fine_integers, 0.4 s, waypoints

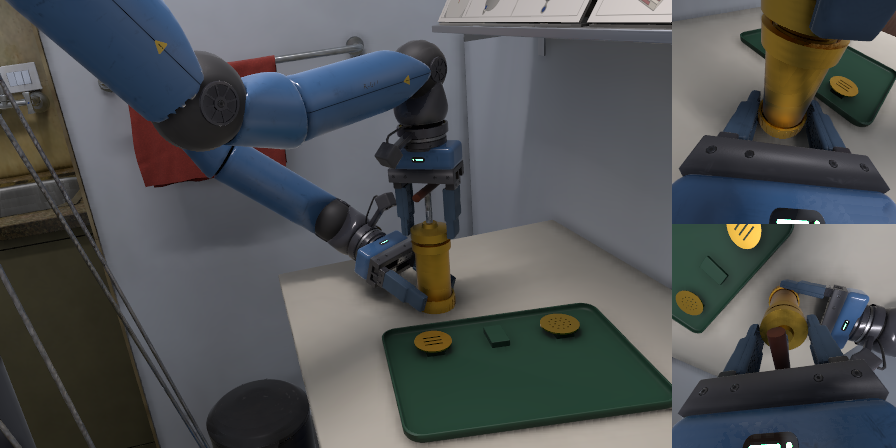R 551 32 929, 0 0 -100, -77 64 0, 57. L 548 35 823, 48 -81 -34, -86 -51 -1, 59. Base. Camera 290 -717 1245, 15 92 -35, 97 -21 -13
55064,3197,92893,-13285,28420,14,5740,54831,3486,82254,19072,-10873,13397,5893,0,0,0

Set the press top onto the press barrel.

54935,3158,92859,387,31443,73,4630,54814,3502,82314,19053,-10852,13415,4908,-1,-3,-2
